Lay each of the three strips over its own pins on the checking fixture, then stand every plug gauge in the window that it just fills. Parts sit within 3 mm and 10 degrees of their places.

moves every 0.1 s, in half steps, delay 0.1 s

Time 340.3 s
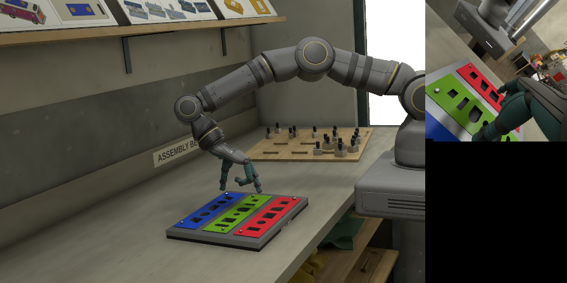C512 R510590529502600502586500449059t513491604i514588604m505538572e560522547

Rm500499497
hold
R503498506t500505501i499492501m500500499
R512496521500510500500t500509500i499487494
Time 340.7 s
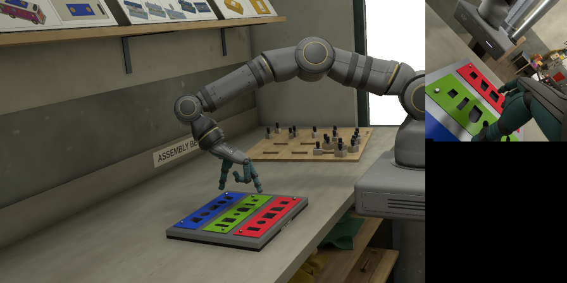C512 R510590529502600502586500449060t513490603i513589604m505536563e560522547

R525492543500522500500t500512496i500484490
R540488570499536501500t500513489i501488487
R552484594499550501500t500512488i501490492
R565480618499560501500t500510490i501490496
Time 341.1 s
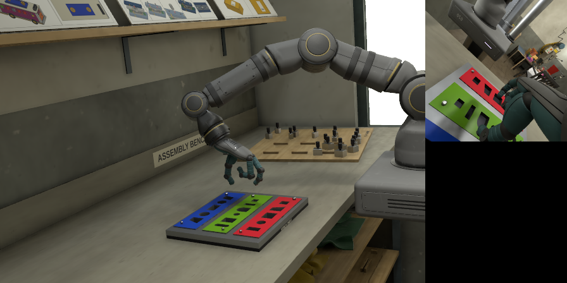C512 R513589534502600502581500441038t513503600i513571595m505537563e563518551

R573478633499568499500t501509495i501490499
R578478641499572499500t501510498i500495499
R580478643499576499500t500505500i500495500
R580478643497576500500t500502500
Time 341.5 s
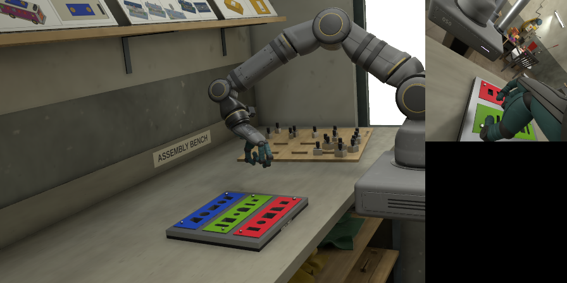C512 R525586557502600501550500413019t514516591i514560591m505537563e576507563

R580478643497576500500
R580478643499574499500t500501500e567472527
R580478643500574500500t501504500
R580478643500574500500t500501499i500498499
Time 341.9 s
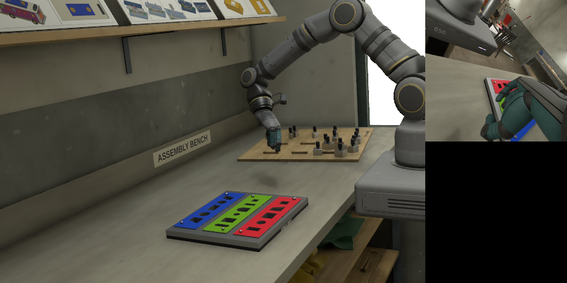C512 R536583578501600499514499401017t514517591i514558592m505537563e589500569

R580478643500576500500t501504498i501495498m500500498
R580478643500576500500t500500499i500499500m500500499
R580478643500576500500t500503500i500498500m500500499
R580478643500574500500t500501501i499503501m500500501
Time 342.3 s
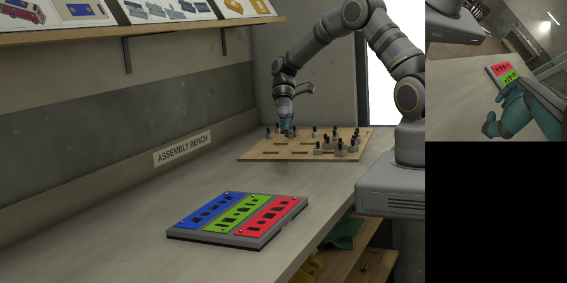C512 R549579601501600498472498404012t514521589i515555590m505537561e598499574

R580478643500574500500
R580478643501574501500
R578478641501574501500i500501500
R577480637501572501500
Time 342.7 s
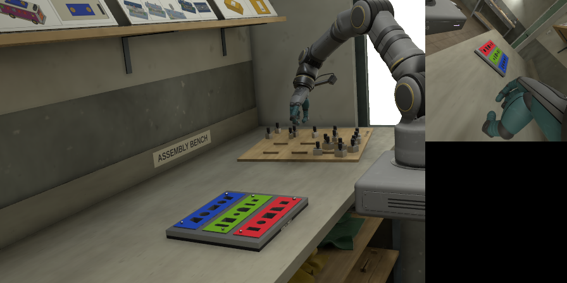C512 R562576624500600498435498424012t514522590i514557591m505536562e605501580

R573482630501568501500
R563484611501560501500
R549486589501548501500
R530492557500530500500
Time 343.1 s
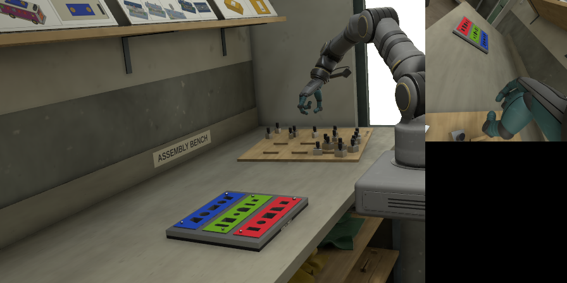C512 R575572647498600499409498458012t514522590i514558591m505536562e611507586

R514496529
hold
hold
hold
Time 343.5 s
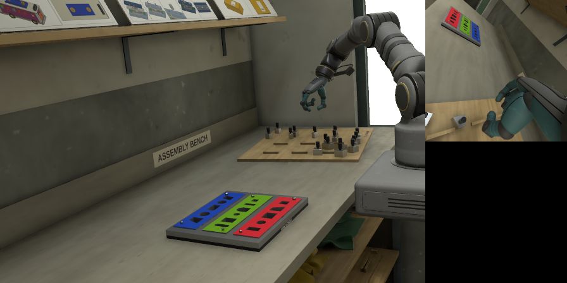C512 R578571653498600499406497467012t514522590i514558591m505536562e612510589

hold
hold
R497500497
hold
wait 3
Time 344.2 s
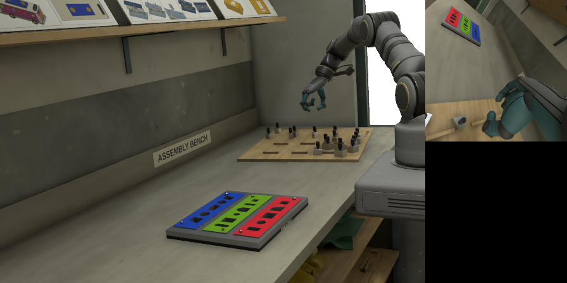C512 R578571652498600499406498467012t514522590i514558591m505536562e612510589

hold
R500510500e497508497
R499526499e496524499
R499546499e496540499
R499558501e500550500
R499558501e500550500
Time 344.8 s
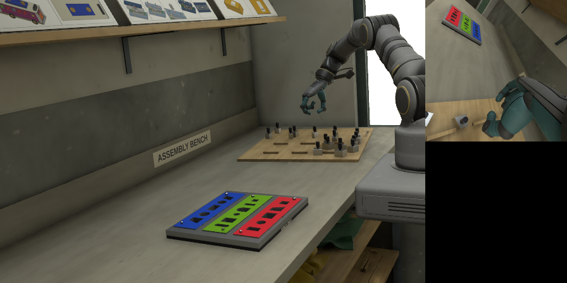C512 R578575652498600499406497467012t514522590i514558591m505536562e612513589

R499550501e500548500
R500548500e500546497
R500544500e500546497
R500546500e500546497
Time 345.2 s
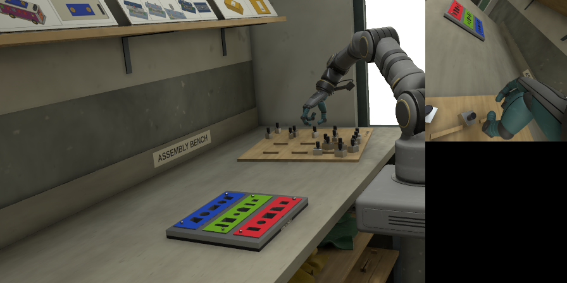C512 R578584652498600499406498467012t514522590i514558591m505536562e612521589

R500544500e500546497
R500538500e500546497
Re501534496
hold
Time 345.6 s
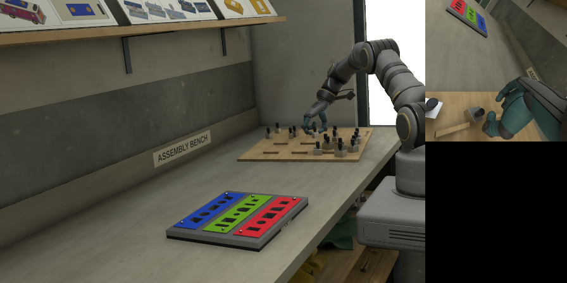C512 R578591652498600499406498467012t514522590i514558591m505536562e612529589

hold
hold
R499502499500502500500
R501512499
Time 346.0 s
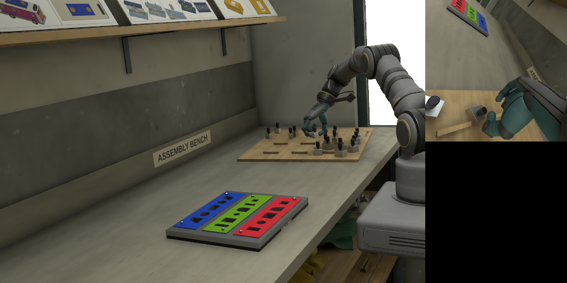C512 R578593652498600499406498467012t514522590i514558591m505536562e612531589

R503522497
R503532497
R503536497501500501500
R501534499
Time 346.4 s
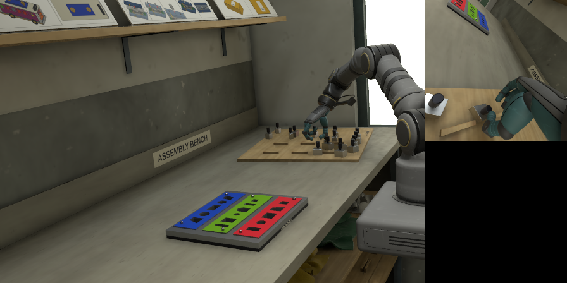C512 R578596652498600499405497467012t514522590i514558591m505536562e612531589

R501528499
R500518500
hold
hold
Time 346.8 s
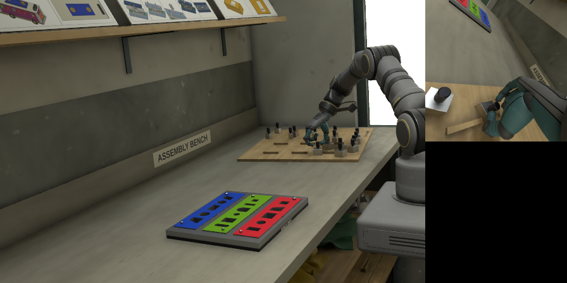C512 R579601652497600499406497467012t514522590i514558591m505536562e612532589

R500500500
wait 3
Rt500503500i500497500
Rt500505500i500495500
hold
Ri501495500
Rt500498500i500495500
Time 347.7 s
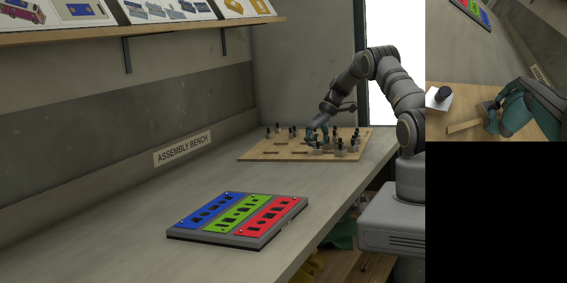C512 R579601652497600500405497467007t514526590i515554592m505536562e612532589

Rt500496500i501495500
Ri500495500
Rt500499500i500499500
Rt500503499i500498499
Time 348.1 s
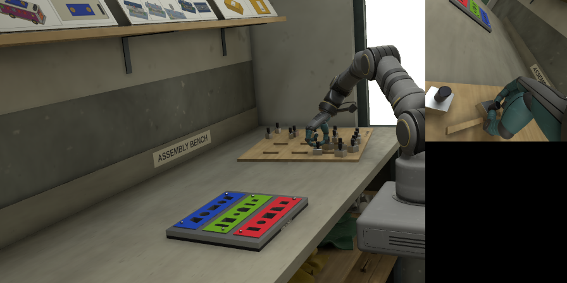C512 R579601652497600500406497467007t514523590i515549592m505536562e612532589

Rt501506498i501497497m500500498
Rt501506498i501495497m500500497
hold
R499494499t501505498i501495498m500500497
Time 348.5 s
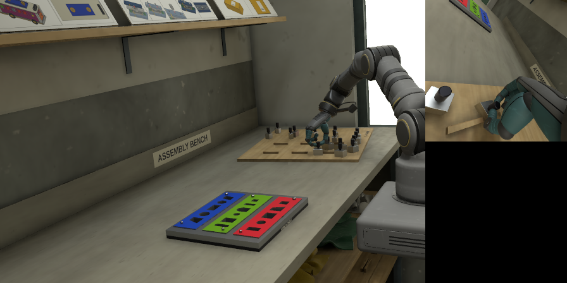C512 R579601652497600500405497467003t515526590i516548591m505537561e612532589

R499476499t501506498i501495498m500500497
R497452497i501494498
R493422487500496500500t500506498m500500497
R486404469500490500500
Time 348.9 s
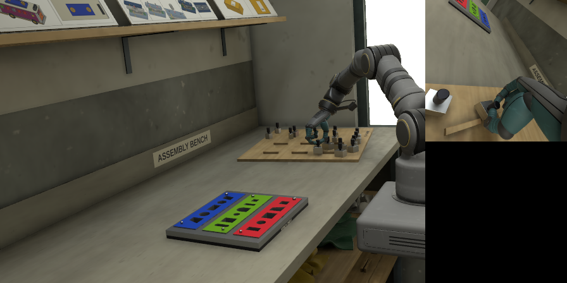C512 R579598652497600500405497467003t515527590i516547591m505537557e613531589

R472418427500478500500
R457448386500464500500m500500498
R443478355499456499500
R439492342499450499500
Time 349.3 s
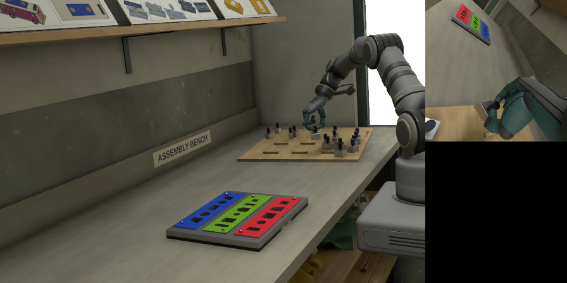C512 R576586645497600500408497461003t514527590i516547592m505537555e612522581

R438498338499450499500m500501499
R439498336497448500500
R438500338497450500500
R438500338497448500500
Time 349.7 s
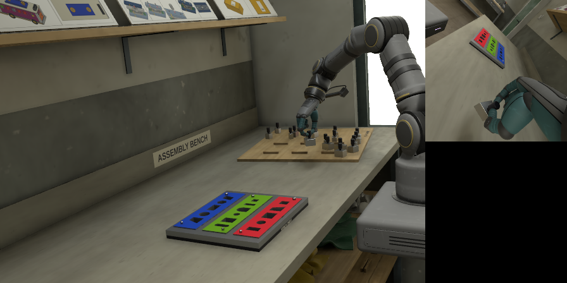C512 R565584617498600499424498435003t514527590i516547592m505537553e610512568

R436500339499448499500
R435500341499448499500
R430500342500448500500
R429500343499448501500
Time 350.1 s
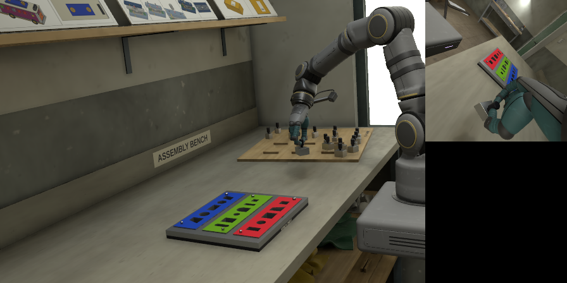C512 R555584591499600498445498416003t514527590i516547592m505538553e609508557

R429500343499450501500
R432500343497450500500
R439498342497452500500
R446498338497452500500
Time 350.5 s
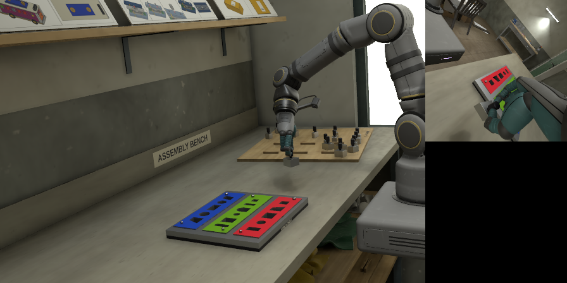C512 R543584565499600498471498404003t514527590i516547592m505538553e606506551

R450498337499452501500
R452502341500452500500
R458524365500458500500
R465546398499468501500
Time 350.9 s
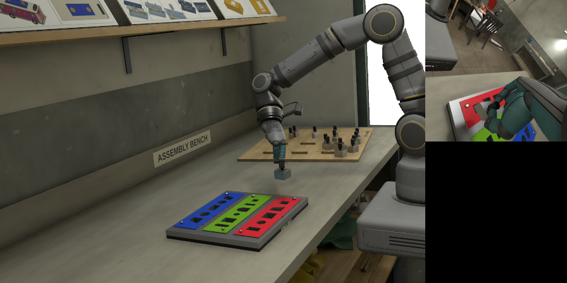C512 R535585539500600498499498400003t514527590i516547592m505538553e601507548

R478558437499482501500
R489556472
R497540491
R500524500
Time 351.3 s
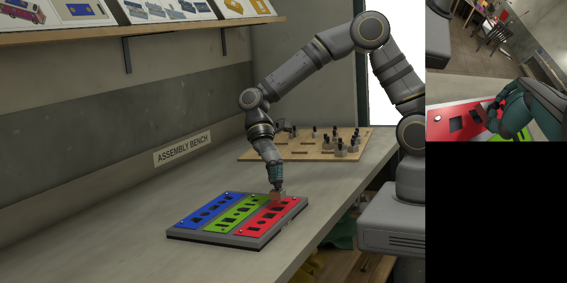C512 R530593525500600498513497401003t514527590i516547592m505538553e593511550

hold
hold
hold
hold
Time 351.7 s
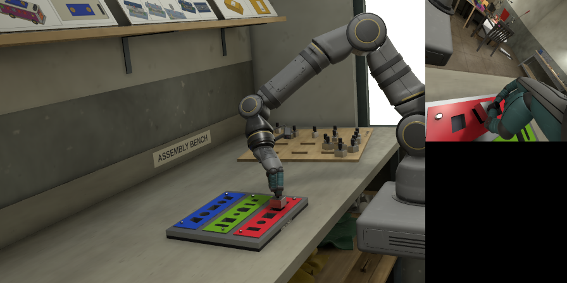C512 R530596525500600497513497401003t514527590i516547592m505538553e591511551

hold
hold
R503498503
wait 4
R497500503499498499500
R494502503494496497500
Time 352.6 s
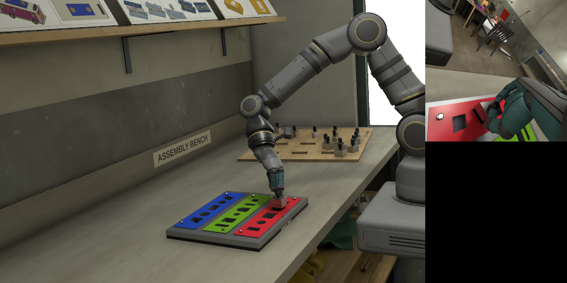C512 R530596525500600497513497401003t514527590i516547592m505538553e592511551

R493504504
R496504504
R499504501
R501504501
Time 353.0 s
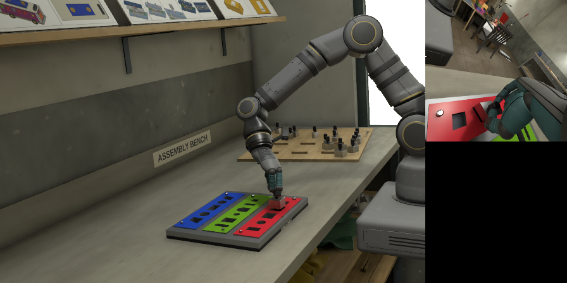C512 R529596525501600495514495401003t514527590i516547592m505538553e590513553

R500504500
R500506503
R500506503
R500508503
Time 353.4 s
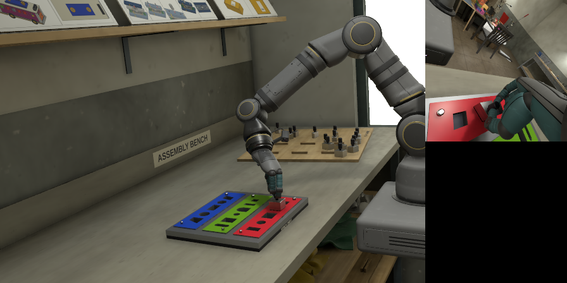C512 R529597525501600495514495401003t514527590i516547592m505538553e589513553

R500510500
R500512500
R500512500
R501512501
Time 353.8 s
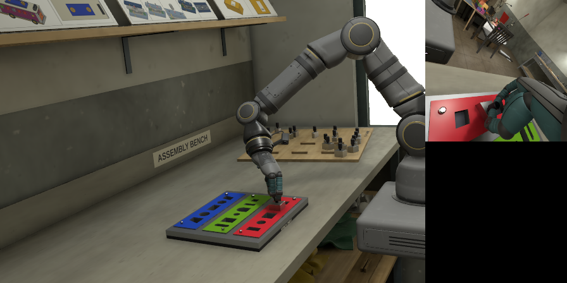C512 R529599525501600495514495401003t514527590i516547592m505538553e589513553

R501510501
hold
hold
hold
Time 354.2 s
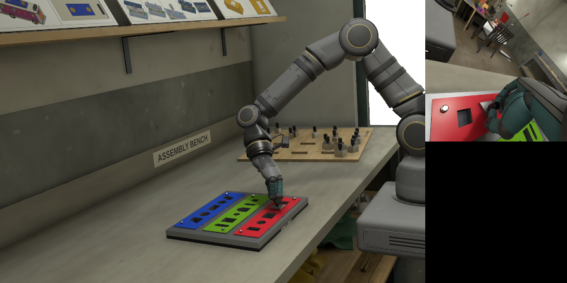C512 R529601525501600495514495401003t514527590i516547592m505538553e588514554

Rt501505498i501495497
Rt500502499i500498499
Rt500499500i500501500
Rt500498500
Rt500498500i500502500
Rt500497500i500502500
Rt499494500i499508500m500500501
Rt500495500i499508499m500499505
Rt500499500m500500505
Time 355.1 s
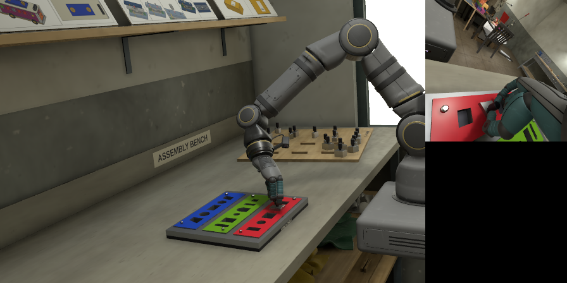C512 R529601525501600495514495401011t514521590i515553592m505538554e588514554

Rm500500505
R500496503m500500505
R500478503
R503460506499502501500
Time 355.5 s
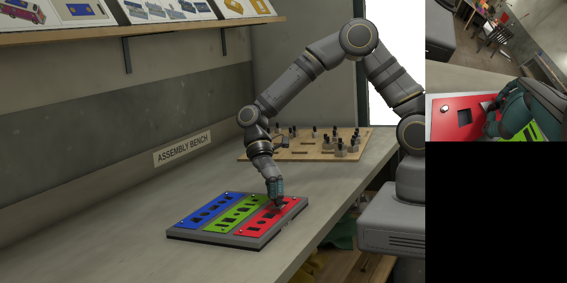C512 R529601525501600495514495401013t514521590i514557591m505537559e588514554

R515448530500510500500m500500501
R532450561499520499500m500500501
R546466603500532500500
R552482631500542500500
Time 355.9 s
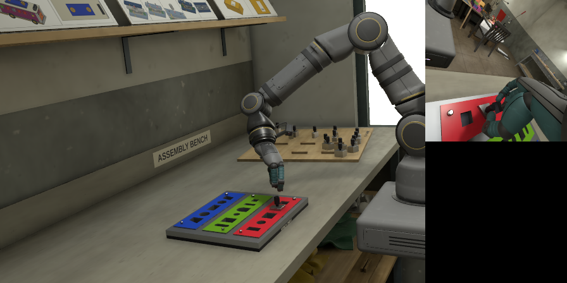C512 R531594529501600495510495401013t514521590i514557591m505537562e593511552

R551494651501546499500
R550500658501548499500
R554500656501546499500
R563502654501546499500
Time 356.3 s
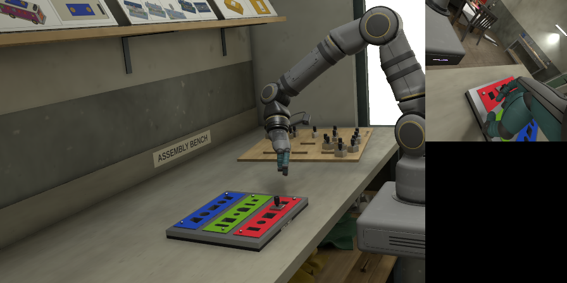C512 R540592555499600495482495402013t514521590i514557591m505537562e602508552

R577500648501546499500
R585502643501546499500
R595500636501548499500
R602502632501550499500
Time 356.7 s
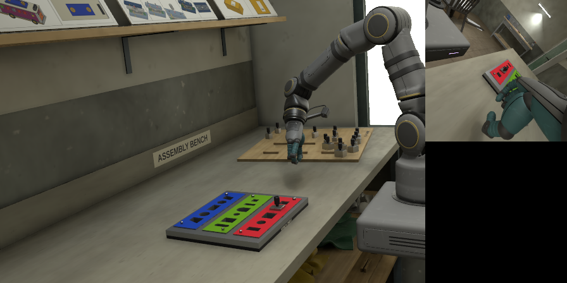C512 R552592579498600495457495410013t514521590i514557591m505537562e606508556

R605500629501552499500
R605502629501552499500
R600502632501552499500
R595502636501552499500
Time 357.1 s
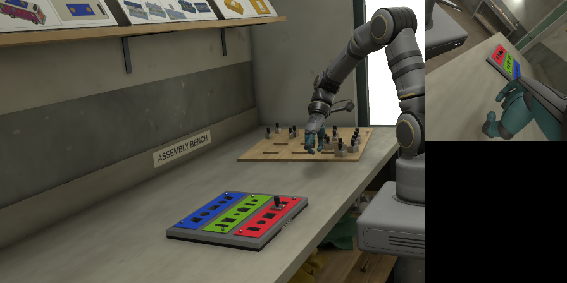C512 R569593600497600496433496426013t514521590i514557591m505537562e611508560

R590502639503552497500
R585502640503552497500
R577502631501548499500
R567502619501542499500
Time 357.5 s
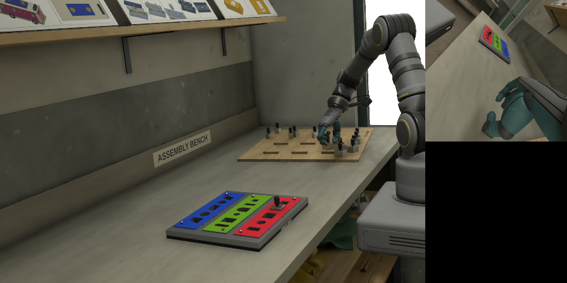C512 R584593623498600498414497449013t514521590i514557591m505537562e614512569

R552500597501534499500
R538500574503524500500
R523500544503516500500
hold
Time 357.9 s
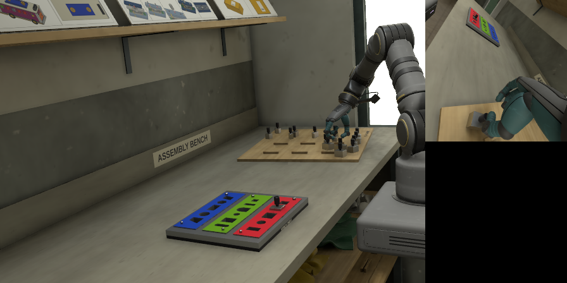C512 R592593637498600498407497464013t514521590i514557591m505537562e617519578

hold
hold
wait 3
R497500500
R496500499
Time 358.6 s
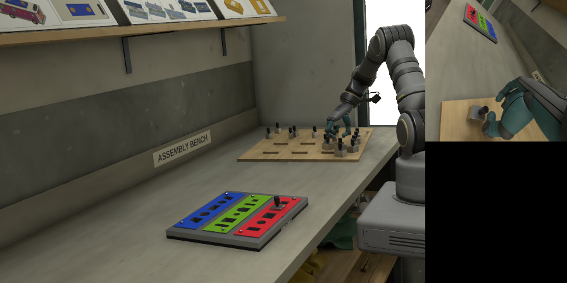C512 R594593640497600499405497468013t514521590i514557591m505537562e618519579

hold
hold
hold
hold
R501516499
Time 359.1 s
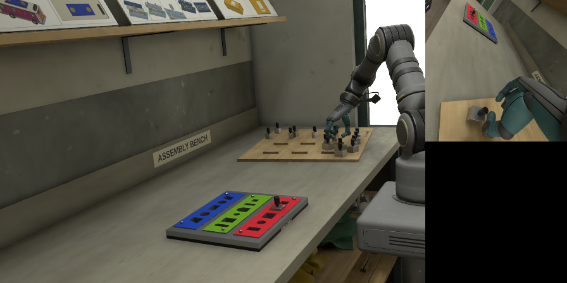C512 R593593639497600499405497467013t514521590i514557591m505537562e618519578

R501532499
R503544500
R503540500
R501528499
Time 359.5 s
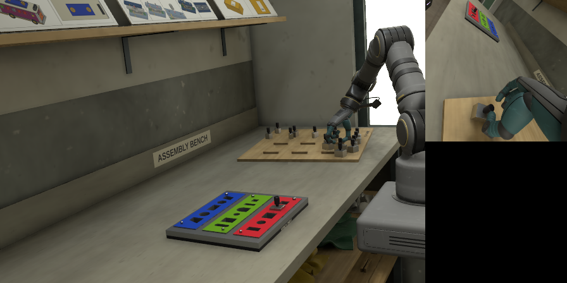C512 R594598639497600499405497467013t514521590i514557591m505537562e618520580

hold
hold
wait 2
Rt500505500i500496500
hold
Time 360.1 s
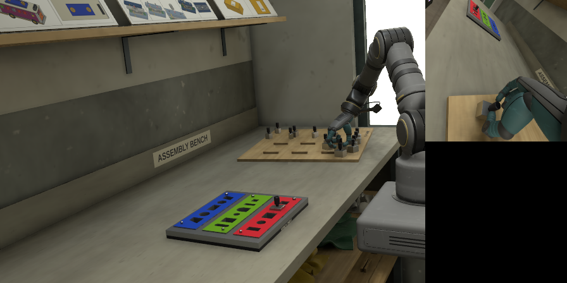C512 R594601639497600499405497467013t514521590i514557591m505537562e618521581

R499500501i500496500
Rt501502500i501496500
Ri501496500
Ri500496500
Rt500497500i500496500
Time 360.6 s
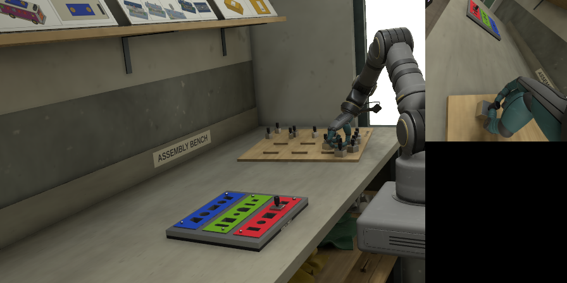C512 R594601639497600499405497467006t514526590i515553591m505537562e618521581

Ri500496500
Ri500497500
Rt500503499i500499499
Rt500506498i500498498m500500498
Rt501507497i501496497m500500497
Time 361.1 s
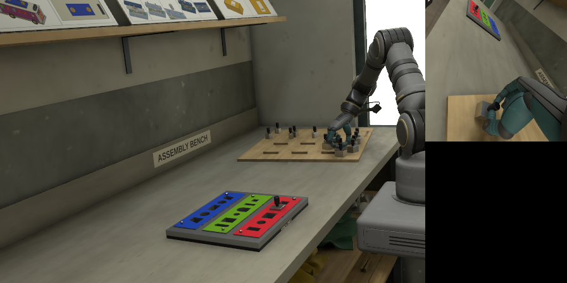C512 R594601639497600499405497467006t515523590i515548592m505537562e618521581

R500488500t501505498i501497498
R500466500i501496498m500500497
R494436494500498500500t500504499i501495498m500500497
R486410483t500505499
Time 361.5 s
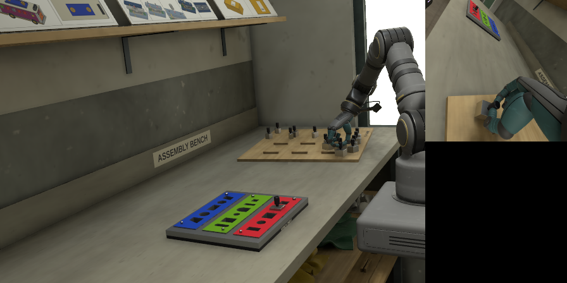C512 R594599639497600499405497467003t515527590i516548591m505537559e618521580

R465410456500496500500m500500497
R439432420500496500500t500506498
R414462391499494499500i501494497m500500498
R396484378499492499500m500500498
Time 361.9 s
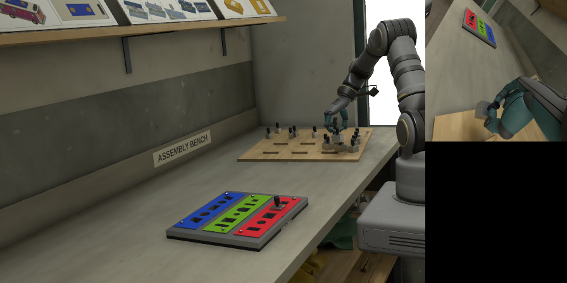C512 R590586634497600500406497466003t515527590i516548591m505537556e617514572

R383494379497492500500
R373498389499492501500
R366500399499492501500m500501498
R360500407500490500500
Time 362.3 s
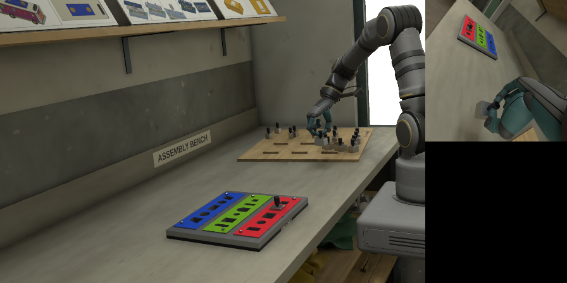C512 R572584614498600499407498462003t514527590i516548591m505537554e614507558

R359500409
R359498406500492500500
R363498399499494501500
R370498392499492501500
